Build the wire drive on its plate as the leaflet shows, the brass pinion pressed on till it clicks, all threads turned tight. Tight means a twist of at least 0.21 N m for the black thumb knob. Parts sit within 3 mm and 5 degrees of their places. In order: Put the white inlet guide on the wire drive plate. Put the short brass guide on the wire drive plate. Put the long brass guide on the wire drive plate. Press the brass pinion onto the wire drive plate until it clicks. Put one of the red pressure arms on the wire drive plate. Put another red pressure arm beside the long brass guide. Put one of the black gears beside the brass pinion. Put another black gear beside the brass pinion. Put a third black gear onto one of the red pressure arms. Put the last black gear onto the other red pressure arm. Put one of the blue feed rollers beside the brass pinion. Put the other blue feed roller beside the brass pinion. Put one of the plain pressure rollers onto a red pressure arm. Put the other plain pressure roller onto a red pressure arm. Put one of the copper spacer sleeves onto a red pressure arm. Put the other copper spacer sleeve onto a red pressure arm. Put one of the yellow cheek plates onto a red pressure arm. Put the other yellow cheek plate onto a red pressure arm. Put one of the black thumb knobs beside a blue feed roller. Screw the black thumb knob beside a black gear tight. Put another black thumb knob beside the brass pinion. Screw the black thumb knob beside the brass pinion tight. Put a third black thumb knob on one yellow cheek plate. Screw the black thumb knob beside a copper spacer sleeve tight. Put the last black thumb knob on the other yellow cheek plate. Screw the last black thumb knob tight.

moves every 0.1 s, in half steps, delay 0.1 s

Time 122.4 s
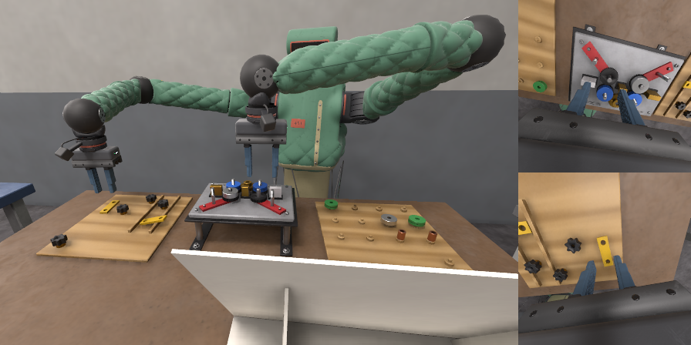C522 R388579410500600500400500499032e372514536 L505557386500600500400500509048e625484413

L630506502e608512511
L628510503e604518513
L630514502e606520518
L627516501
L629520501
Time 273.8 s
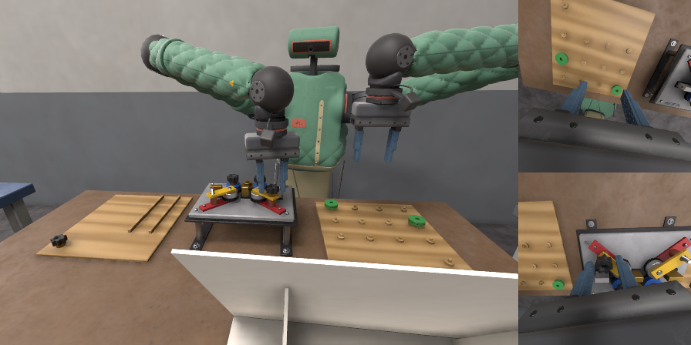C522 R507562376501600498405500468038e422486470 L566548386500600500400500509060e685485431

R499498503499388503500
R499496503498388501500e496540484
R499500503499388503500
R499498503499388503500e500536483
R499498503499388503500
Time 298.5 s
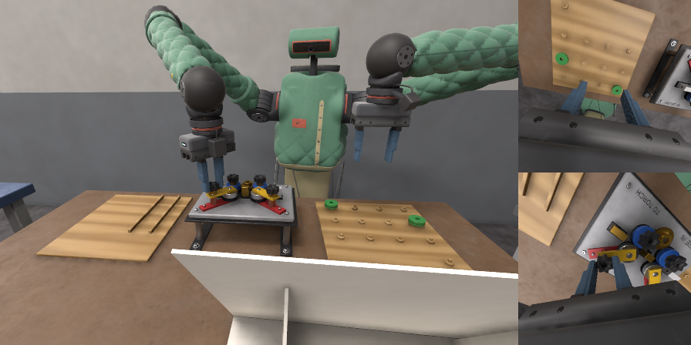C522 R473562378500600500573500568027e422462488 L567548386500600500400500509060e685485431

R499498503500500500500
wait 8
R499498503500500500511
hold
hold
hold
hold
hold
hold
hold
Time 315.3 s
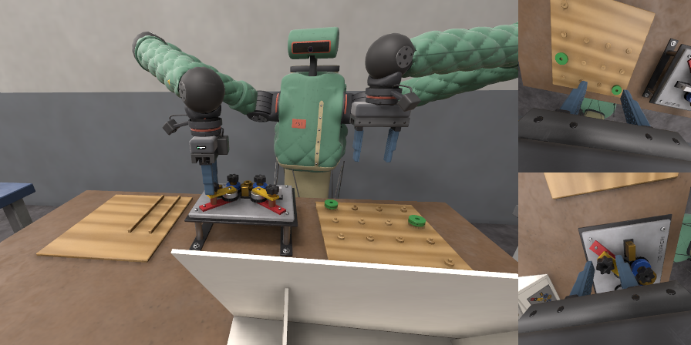C522 R472562379500600500479500598038e408483486 L566548386500600500400500509060e685486431

R501498502500388500500e493538481
R500498504500388500500
R499496503498388501500e496534484
R499498503500386500500
R501496502500388500500e500532483
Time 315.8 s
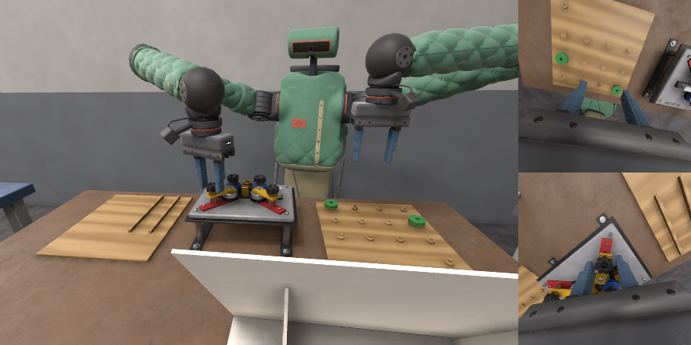C522 R472562379500600500405500531038e404491485 L566548386500600500400500509060e685486431

R501498502500388500500
R501498502500388500500e500530483
R501498502500390500500
R501496502500388500500e500528485
R499498503500386500500
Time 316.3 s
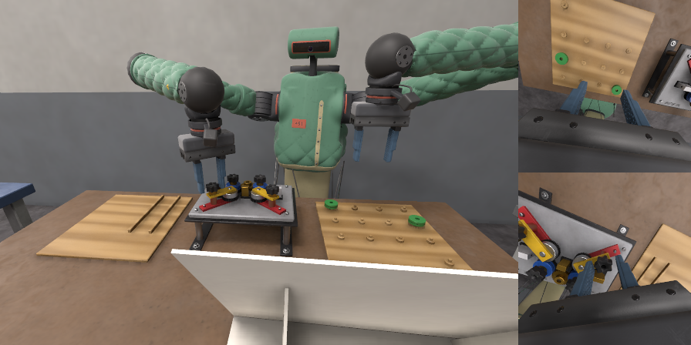C522 R472562379500600500419500441038e402496484 L566548386500600500400500509060e685485431

R501498502498388501500e502528484
R501498504498390501500
R501496504500388500500e503524486
R501498502500386500500
R501496502498388501500e504526483
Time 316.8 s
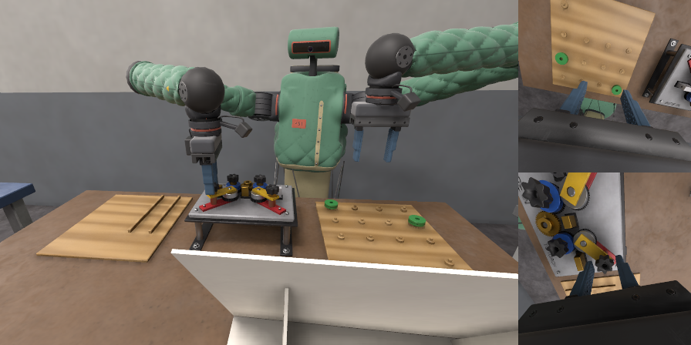C522 R472562379500600500512500401038e401502484 L566548386500600500400500509060e685485431

R499498503500390500500
R499498503500390500500e505522485
R501498502500388500500
R501496502498390501500e507518484
R501498502498386501500
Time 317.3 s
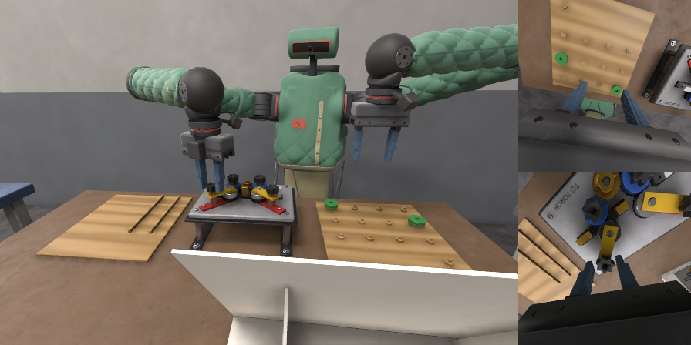C522 R472562379500600500596500471038e399508483 L566548386500600500400500509060e685485431

R501496502500398500462e507520484
R499498503500440500500
R501496502
hold
hold
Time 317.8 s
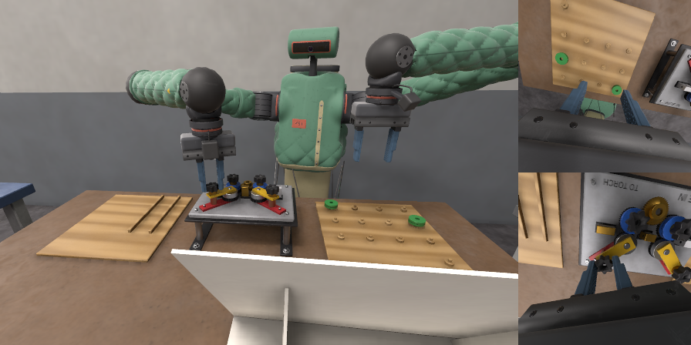C522 R473562379500600500596500529028e399510482 L566548386500600500400500509060e685485431

hold
R497496503500546500500
R497496503500590500500e511492489
R497496503500606500500
R497496503500610500500e513488489
R497496503500614500500
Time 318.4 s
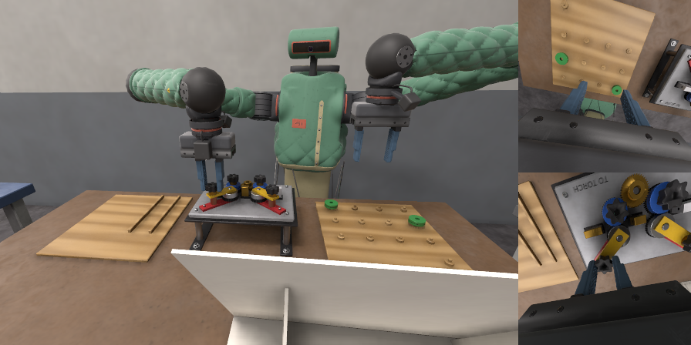C522 R473562379500600500598500478027e399508483 L566548386500600500400500509060e685485431

R499496503500612500500e512488491
R499496503500610500500
R499496503500610500500e512488491
R499496503500610500500
R498496501500610500500e512486491
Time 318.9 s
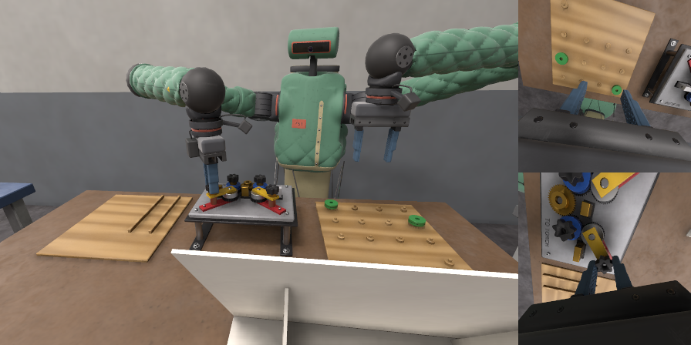C522 R473562379500600500521500402027e401503484 L566548386500600500400500509060e685486431

R498496501500608500500
R498496501500608500500e513484490
R498496501500612500500
R498496501500612500500e514482492
R498496501500614500500
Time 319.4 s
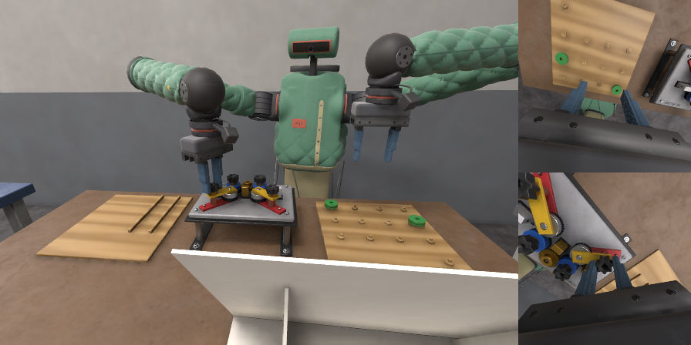C522 R473562379500600500436500423027e402498484 L566548386500600500400500509060e685485431

R498496501500616500500e516480492
R498496501500614500500
R498496501500612500500e518480491
R498496501500616500500
R498496501500614500500e520478490
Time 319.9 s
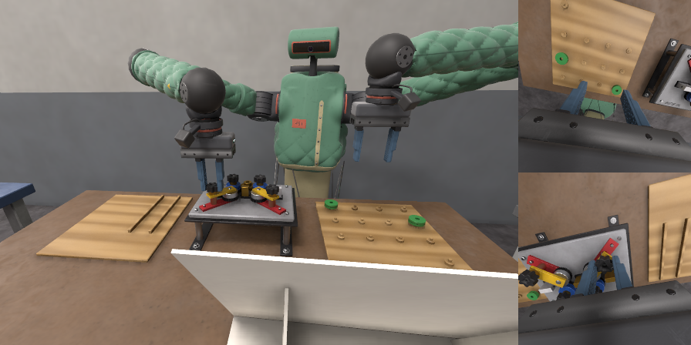C522 R473562379500600500404500529027e405490485 L566548386500600500400500509060e685486431

R496496500500614500500
R496496500498614501500e522476489
R496496501499614503500
R496496501501616502500e525472488
R496496501500614500500
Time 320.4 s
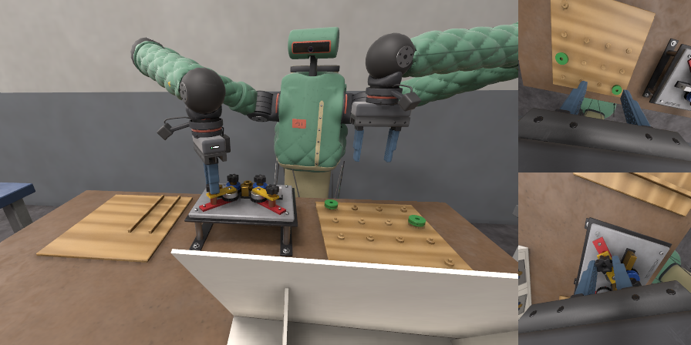C522 R473562379500600500478500598027e408482486 L566548386500600500400500509060e685486431

R496496501500602500500e525474488
R496496501501558502500
R496496501501522502500
hold
hold
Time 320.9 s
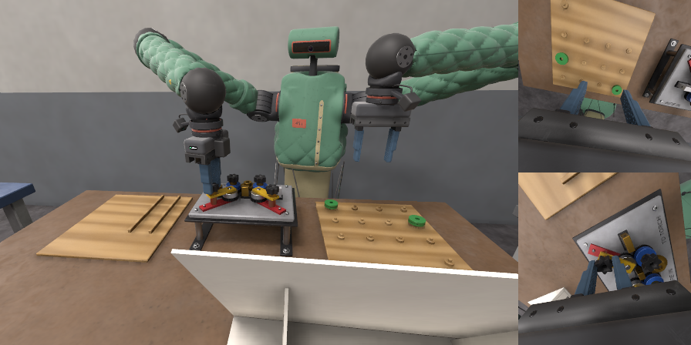C522 R473562379500600500534500594028e411478486 L566548386500600500400500509060e685485431

R499498503500500500500
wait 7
R499498503500500500510
R499498503500500500507
hold
hold
R501494502500500500525
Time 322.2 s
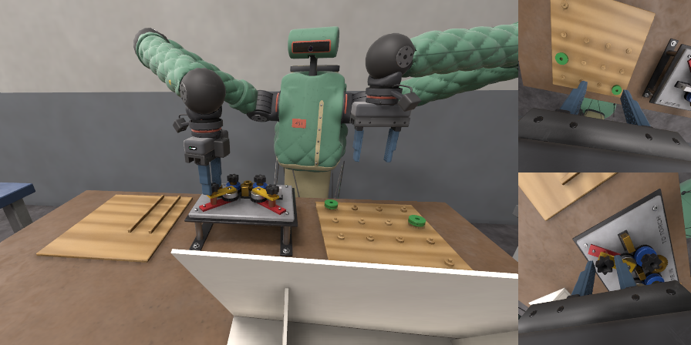C522 R473563379500600500534500594035e411478486 L566548386500600500400500509060e685485431

R495474504498502501500
R486450508
R454440520
R416446533e466500544
R390456543e454508557
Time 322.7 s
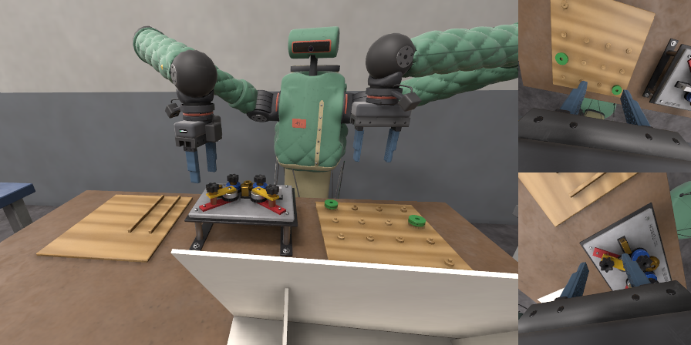C522 R466553381500600500535501594060e408476491 L566548386500600500400500509060e685485431

R385466546e438540557
R383478546e435554554
R381486547e447542555
R385488545e457532554
R391492545e463530549
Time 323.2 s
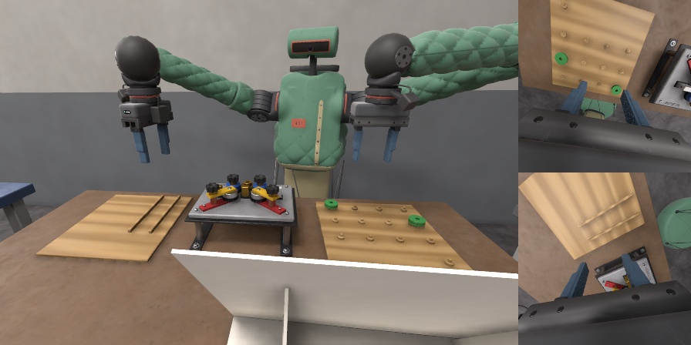C522 R431547394500600500535500594060e389485515 L566548386500600500400500509060e685485431

R415500536e475526534
R443508525e482532514
R469508514e488528498
hold
hold
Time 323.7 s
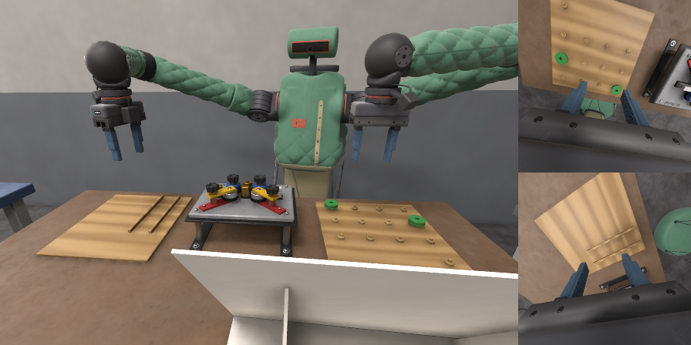C522 R416548400500600500535500594060e383490523 L566548386500600500400500509060e685485431

hold
hold
hold
hold
R503496501
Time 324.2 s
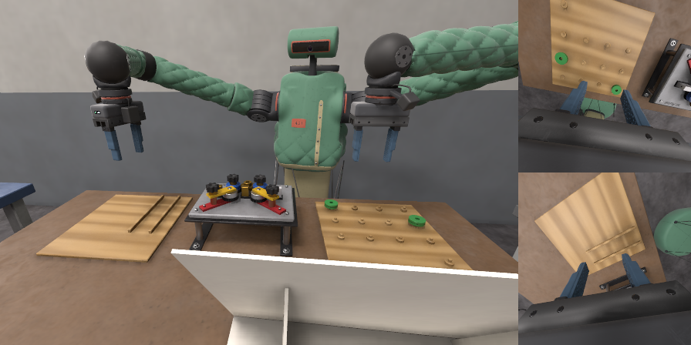C522 R416548400500600500535500594060e383490523 L566548386500600500400500509060e685485431

hold
hold
hold
hold
hold
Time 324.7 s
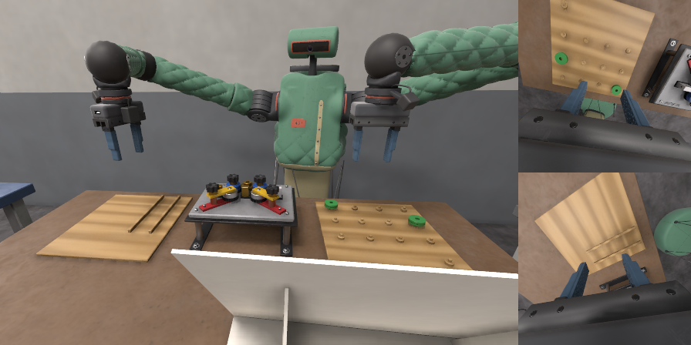C522 R416548400500600500535500594060e383490523 L566548386500600500400500509060e685485431

done
